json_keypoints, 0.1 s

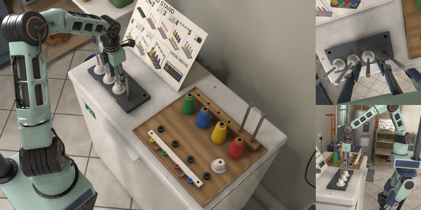R 478 232 112, 1 0 -100, -9 -100 0, 54. Base. Camera -35 -553 1209, 40 42 -82, 72 -70 -1
{"arm": {"points": [477.3, 231.8, 231.6, 481.7, 269.0, 111.7, 475.2, 195.3, 111.5]}, "base": [0.0, 0.0, 0.000]}

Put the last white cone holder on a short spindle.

{"arm": {"points": [477.8, 227.9, 285.8, 481.9, 264.9, 165.9, 475.3, 191.1, 165.8]}, "base": [-0.2, 0.2, 0.000]}
